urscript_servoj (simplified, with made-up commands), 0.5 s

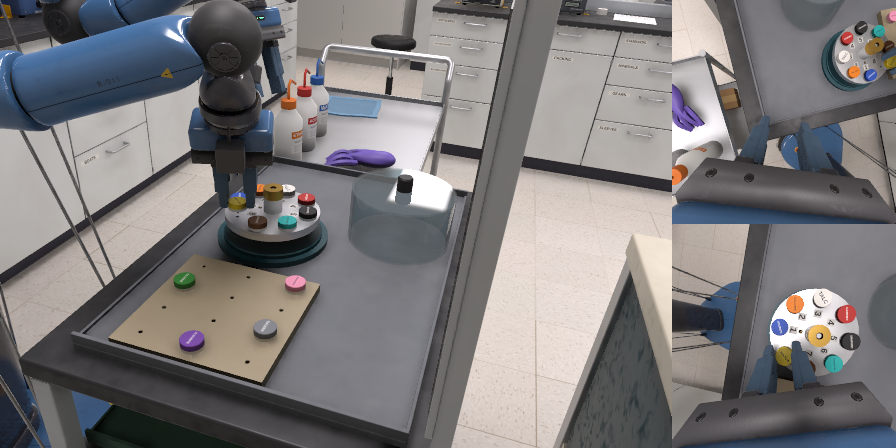R joints -4 5 103 19 -108 93, 451 -124 87, -4 30 -95, 99 11 0, 23. L joints -6 -3 124 11 -104 152, 449 134 158, 27 -22 -94, -62 -78 0, 40. Torso joints 833. Base. Camera 591 -760 417, -1 87 -50, 100 5 6
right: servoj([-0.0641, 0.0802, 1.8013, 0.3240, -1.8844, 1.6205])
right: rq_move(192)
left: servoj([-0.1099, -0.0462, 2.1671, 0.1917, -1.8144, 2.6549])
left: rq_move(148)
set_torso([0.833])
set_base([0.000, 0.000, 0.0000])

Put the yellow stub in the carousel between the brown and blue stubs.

right: servoj([-0.0647, 0.0739, 1.7802, 0.3211, -1.8580, 1.6123])
right: rq_move(208)
set_base([0.000, 0.000, -0.0001])
